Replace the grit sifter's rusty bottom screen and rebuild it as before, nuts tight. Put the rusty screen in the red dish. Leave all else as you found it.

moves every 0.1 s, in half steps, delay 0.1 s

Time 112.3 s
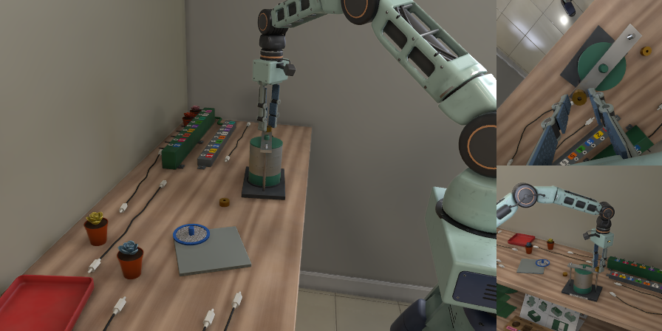C524 R516593544500600500422500437037e558505468

R500502500499610498500
R500502500500610500500
R500500500500610500500
R501500502499612498500
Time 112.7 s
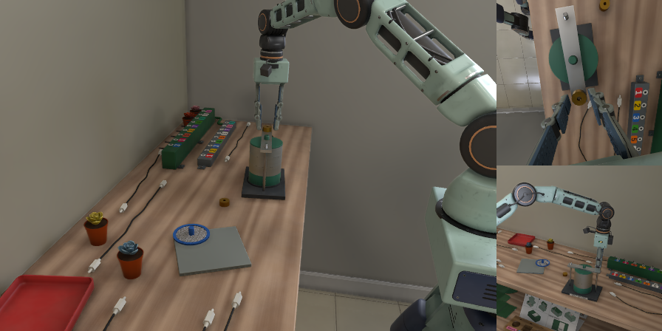C524 R516594543499600500401499515037e554507466

R500500500499612498500
R500500500500612497500
R500500500502610499500
R500500500500610500500
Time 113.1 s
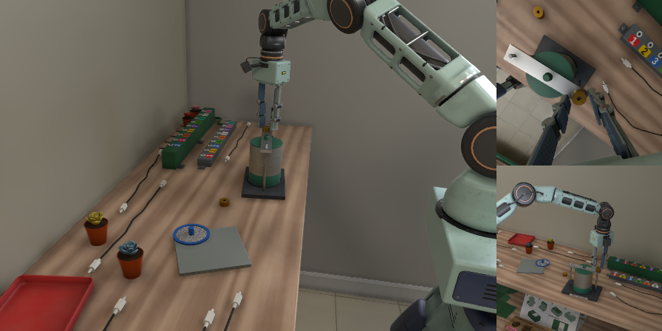C524 R516593544500600500445500584037e550509464

R500500500500612500500e478514490
R500500500500610500500
R498500501500612500500
R501500502499612498500
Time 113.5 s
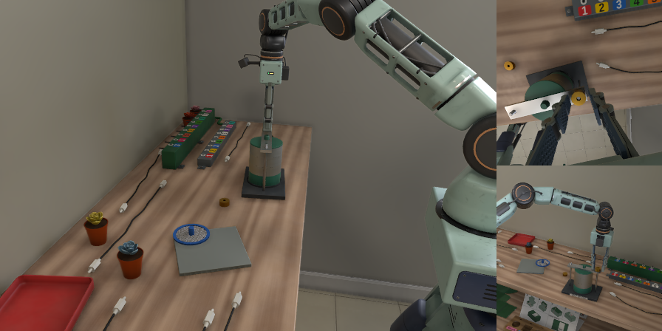C524 R516593543500600500525500597037e546511462

R500502500499612498500
R499500498500602500500
R500500500500566500500
R501500502
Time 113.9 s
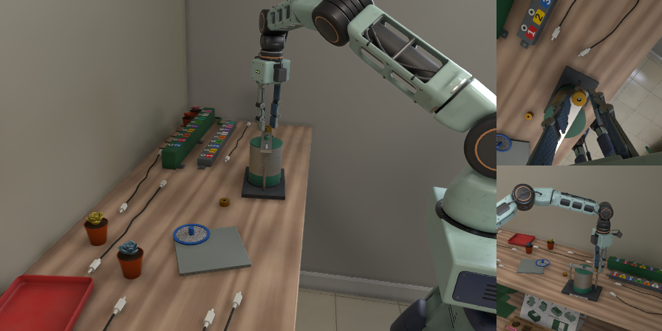C524 R516593543500600500586500552037e544514461

R500500500500504500500
R500500500500500500481
hold
hold
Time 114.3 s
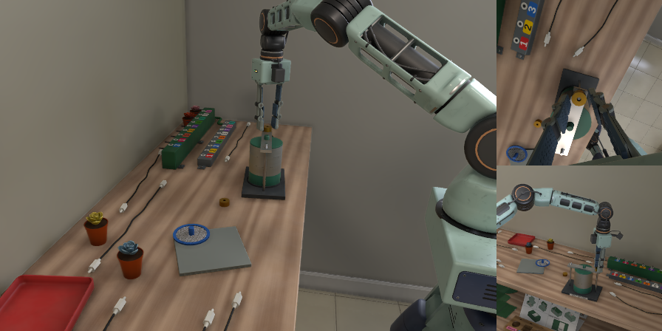C524 R516593544500600500588500548035e544514461

hold
hold
hold
R503498500500492500500
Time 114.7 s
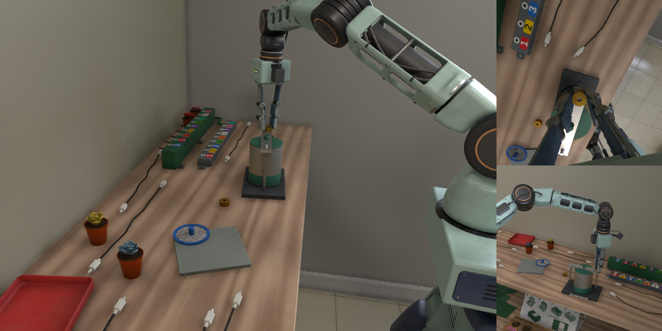C524 R515594544500600500588500548026e544514461

R503498500500454500500
R503498500500412500500
R503498500500392500500
R503498500501388502500
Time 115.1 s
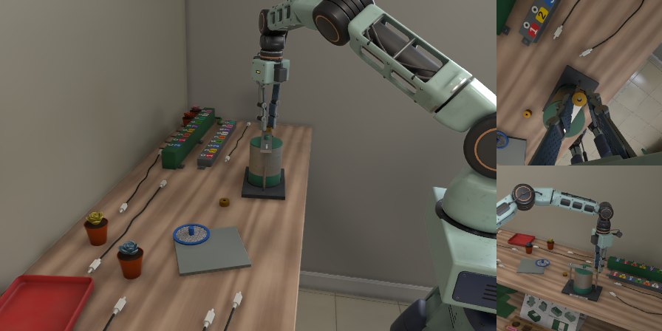C524 R515594543500600500559500581026e546512462

R503498500501388502500e511488504
R503498500501388502500
R503498500500390500500
R504498502500388500500
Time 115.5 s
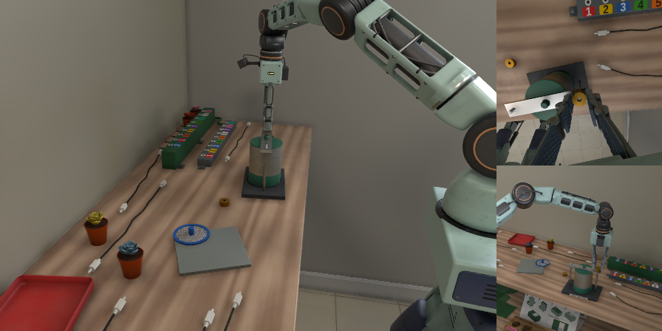C524 R515593543500600500479500598026e549510463

R504498502501388502500
R503498503501386502500
R503498503501386502500
R503498503501386502500
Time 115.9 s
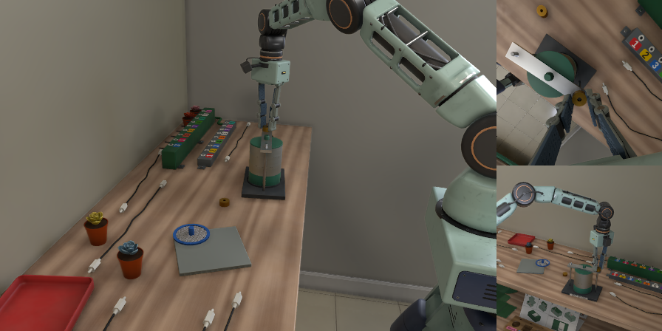C524 R515593543500600500413500550026e553507466

R503498503501390502500
R501498504501388502500
R500498503501386502500
R500498503500388503500
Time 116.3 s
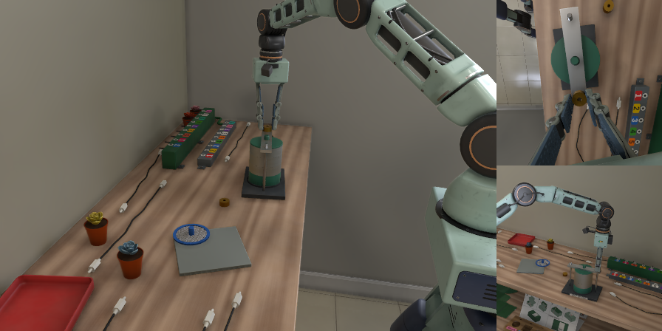C524 R516593543501600500405501469026e557506468

R500498503500388503500
R500498503500386503500
R500498503500388503500
R498498501500390503500
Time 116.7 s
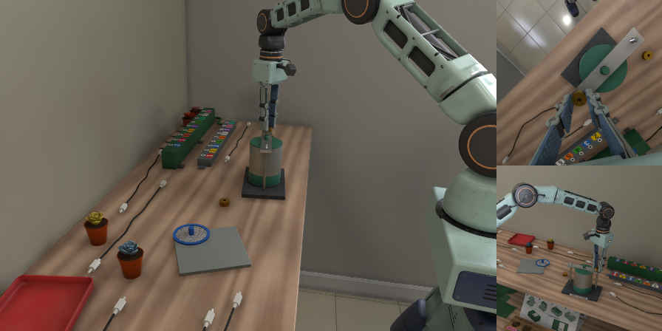C524 R516593543501600500459501409026e561505470

R498498501500388503500
R498498501500388503500
R497498500500388503500
R497498500500388503500
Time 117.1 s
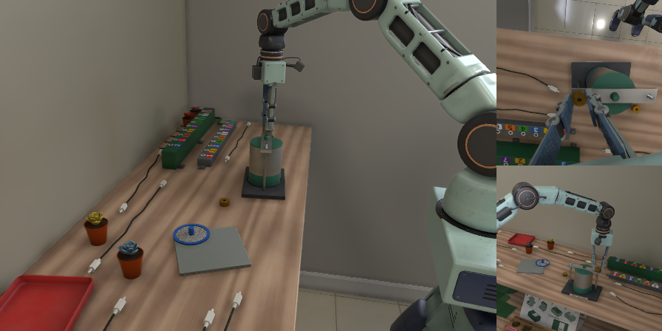C524 R516593544500600500541500409026e565504473

R499498498498388501500e512502508
R499498498498388501500
R499498498501388502500
R499498498500388503500
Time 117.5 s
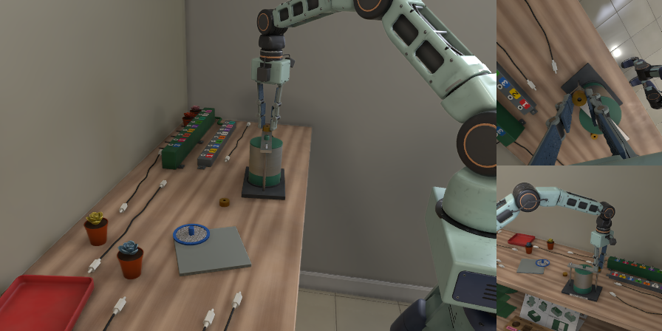C524 R516593544500600500595500469026e568505475

R500498497498390501500
R500498497498398501500
R500498497498434501500
hold
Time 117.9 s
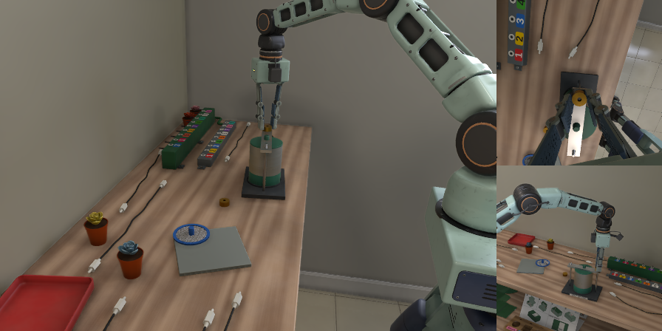C524 R516593544501600500590499544026e571506478

hold
R500498497498500501500
hold
R502498499498500501511
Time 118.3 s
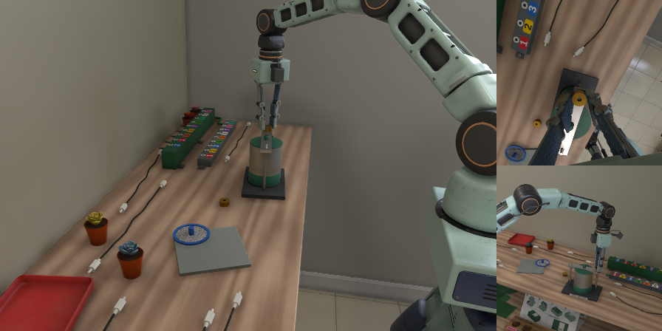C524 R516593544500600500587499548026e571506478

hold
hold
R500500500500502500500
R500500500500510500500
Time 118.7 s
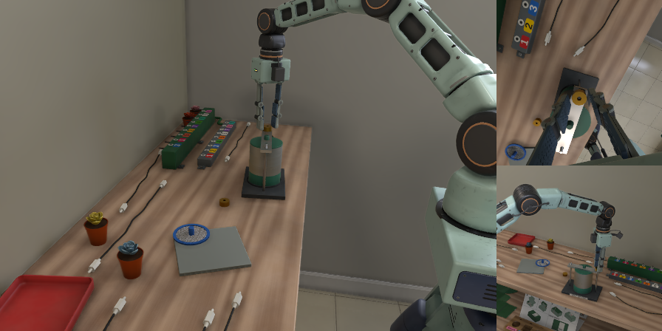C524 R516593544500600500587500548037e571505478

R500500500500548500500
R500502500500588500500
R500502500500606500500
R500500500499610498500
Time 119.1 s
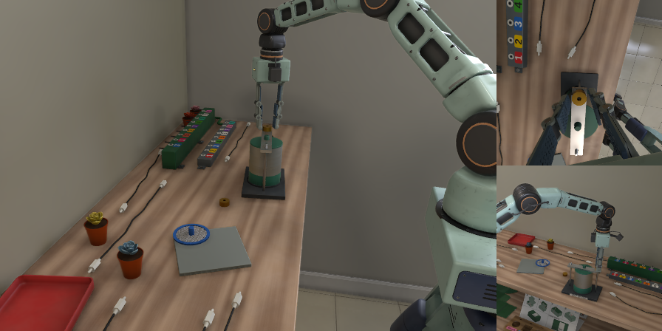C524 R516593544500600500600500505037e569505476

R500500500499610498500
R500500500500612497500
R500500500502612499500
R500500500500610500500
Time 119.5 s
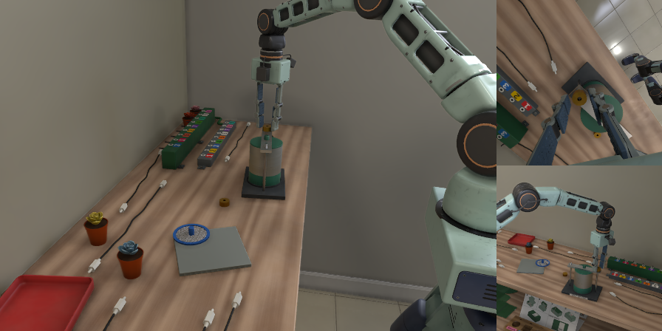C524 R516593544500600500571500430037e565504473

R503500500499612498500
R500500500499612498500
R499500498500612500500
R500500500500610500500
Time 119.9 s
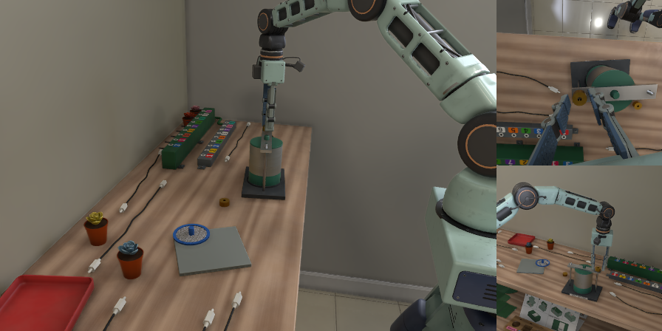C524 R516593543500600500495500400037e562505471

R501500502499610498500
R500500500499612498500
R500500500499610498500
R500500500500610500500
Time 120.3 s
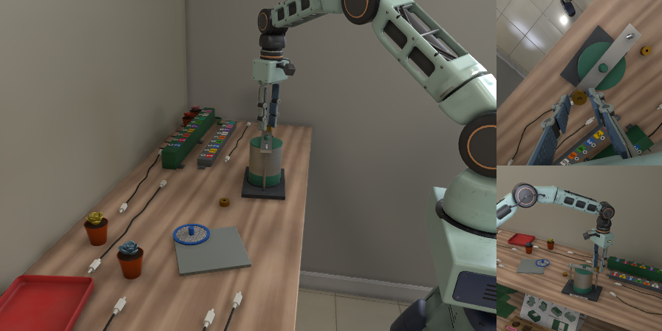C524 R516593543500600500422500437037e558506469

R501502502502610499500
R500500500499610498500
R500500500499612498500
R501500502500610500500
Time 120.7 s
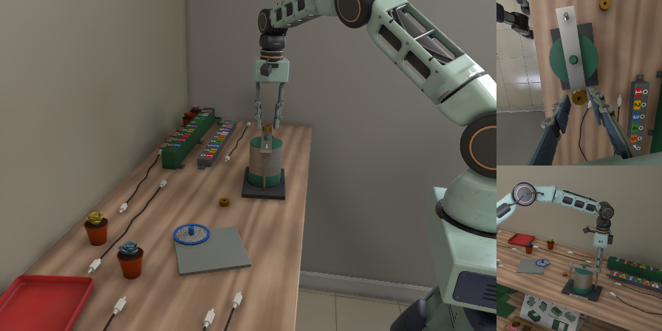C524 R516593544500600500401500515037e554507466

R500500500500612500500
R500500500499612498500e477514485
R500502500499610498500
R500500500500610500500
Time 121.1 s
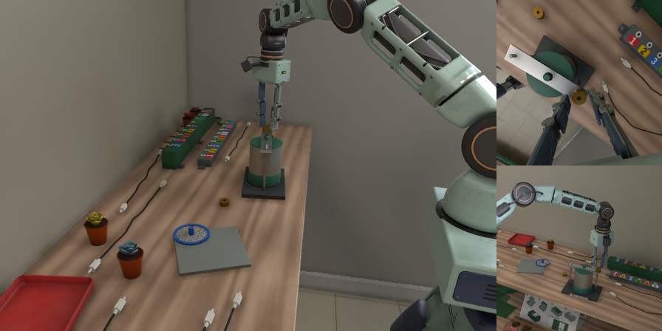C524 R516593544500600500446500584037e550509464

R501500502502610499500
R500500500500610497500
R500500500499610498500
R500500500500612500500
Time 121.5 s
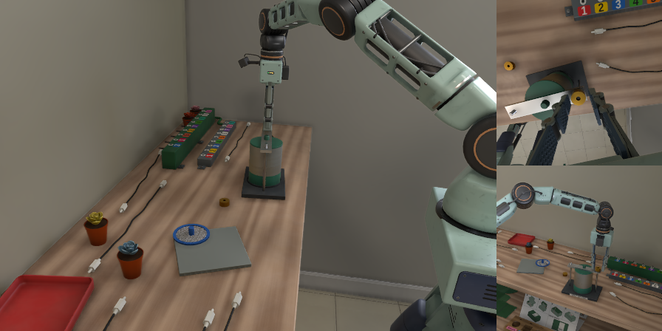C524 R516593543500600500525500597037e546512462

R500500500500612500500
R499500498500604500500
R500502500500566500500
hold
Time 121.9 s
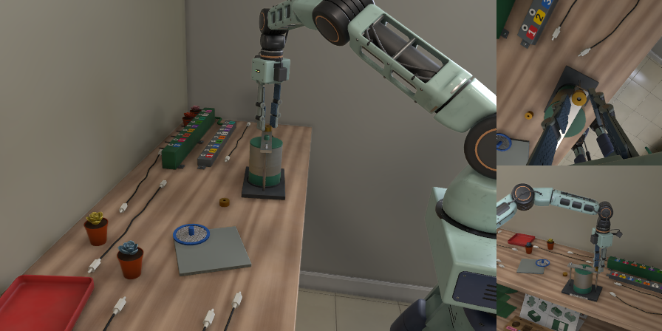C524 R516593543500600501586500551037e544513460

hold
R500498500500500500481
hold
hold
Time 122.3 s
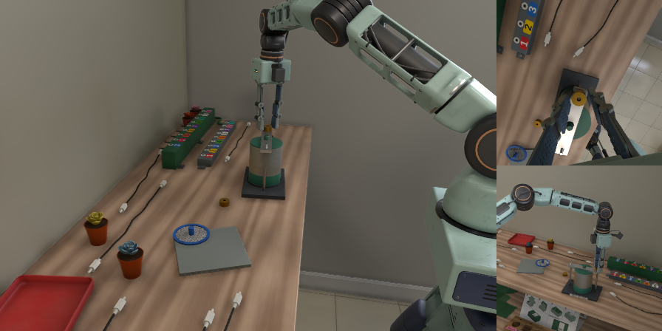C524 R516593543500600500588500548034e544513460

hold
hold
hold
R501500502500492500500
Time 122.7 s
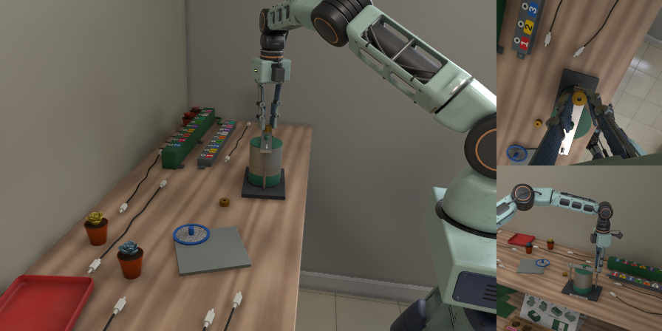C524 R516593543500600500588500548026e544513460

R501500502500454500500
R501500502500412500500
R501500502500394500500
R501500502500388500500
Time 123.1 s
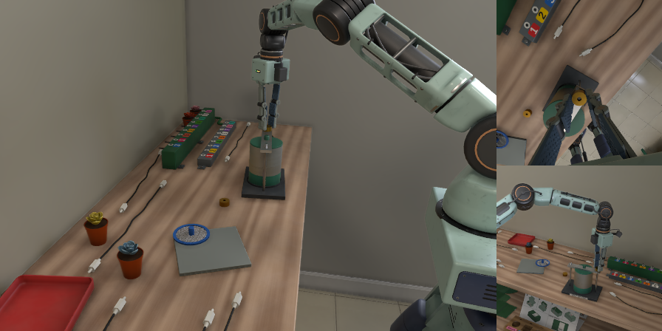C524 R515593543500600500559500581026e546512462

R501500502501388502500e511490504
R501500502501388502500
R501500502500388500500
R501500502500388500500
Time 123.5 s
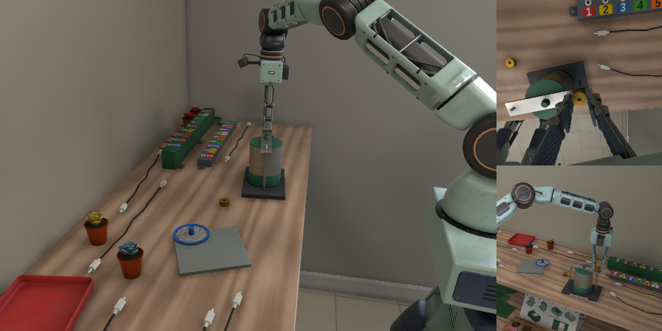C524 R515593543500600500479500598026e549510463

R501500502501390502500
R501500502501388502500
R501500502501390502500
R501500502501390502500
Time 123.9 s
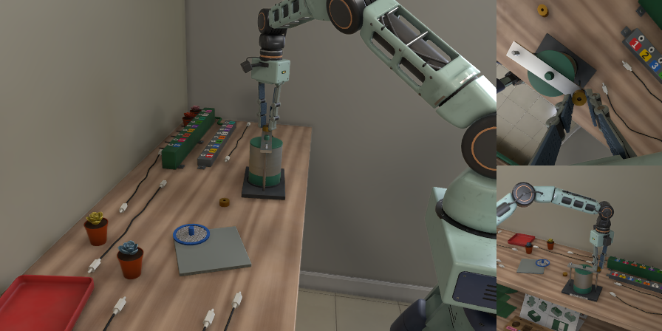C524 R516593543500600500413500550026e553507465

R501500502501388502500
R501500502500388503500
R500500503500388503500
R500500503500388503500
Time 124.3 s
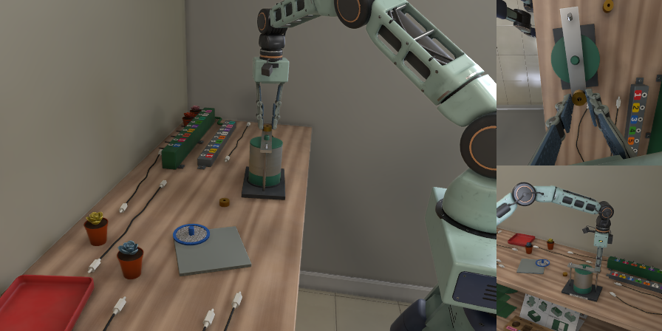C524 R516593543500600500405500469026e557506468

R500500503501390502500
R498500501501388502500
R498500501500388503500
R498500501498388501500
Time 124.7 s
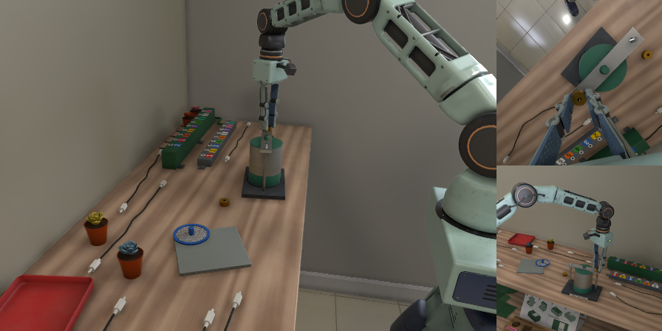C524 R516593543500600500459501409026e561505470

R498500501500388500500
R500500500500390503500
R500500500500390503500
R500500500500390500500
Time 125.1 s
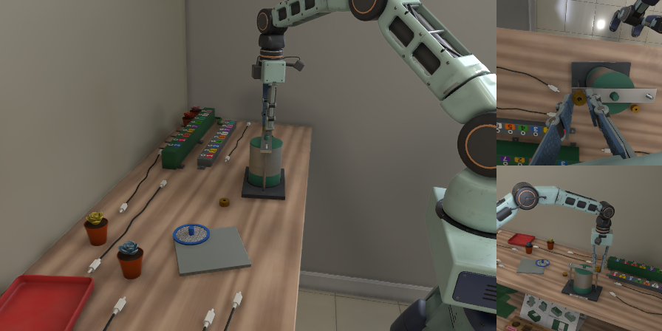C524 R516593544500600500541500409026e565504473

R500500500500388500500e512500508
R499500498500388503500
R499500498500388503500
R499500498500388503500
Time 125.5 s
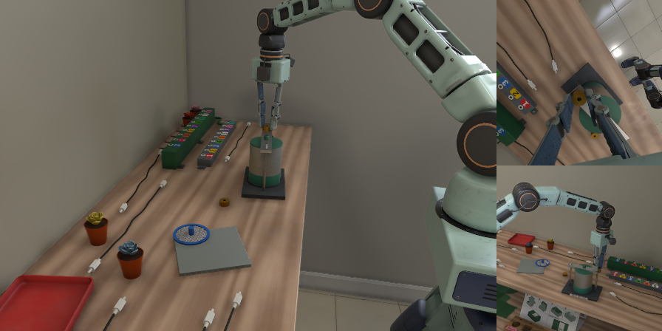C524 R516593544500600500595500470026e568505475

R499498498501390502500
R500498500500396503500
R500498500498434501500
hold
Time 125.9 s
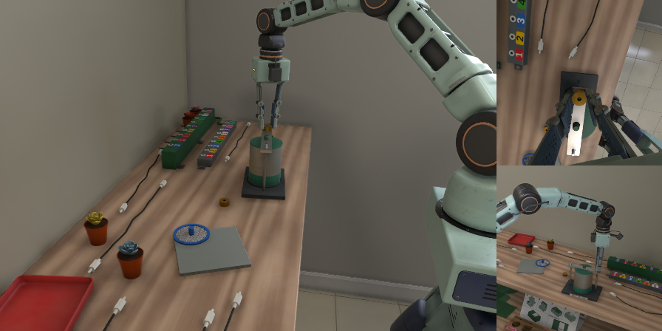C524 R516593544500600500590500544026e571506478

hold
hold
R502498499500500500511
hold
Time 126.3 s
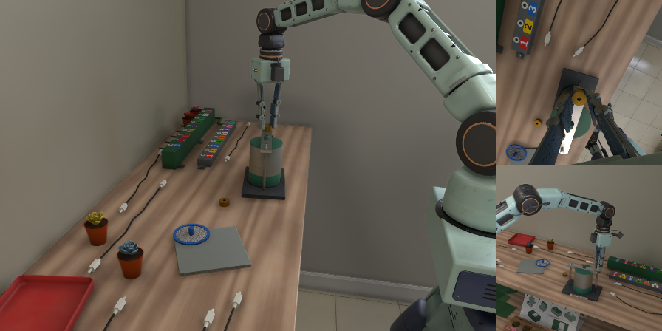C524 R516593544500600500588500548026e571505478

hold
R500502500
R500502500500524500500
R500502500500568500500
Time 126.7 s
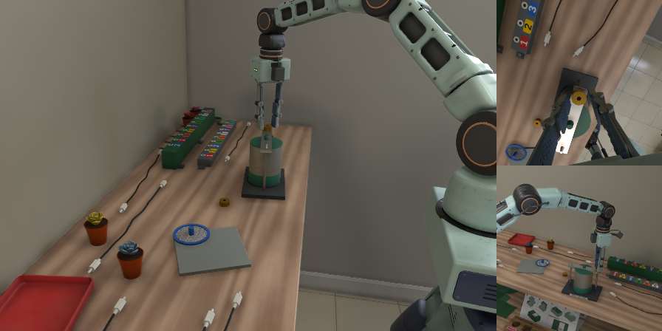C524 R516593544500600500591500542037e571505478

R499500498500600500500
R499500498500608500500
R500500500500610500500
R501500502499610498500
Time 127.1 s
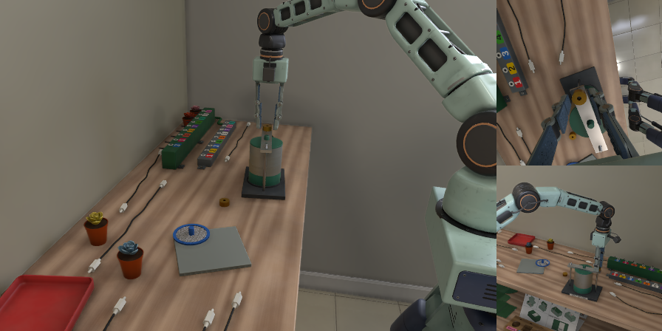C524 R516593543500600500594500466037e568504475

R500500500499610498500
R500500500500610500500
R500500500500610500500
R500500500499608498500
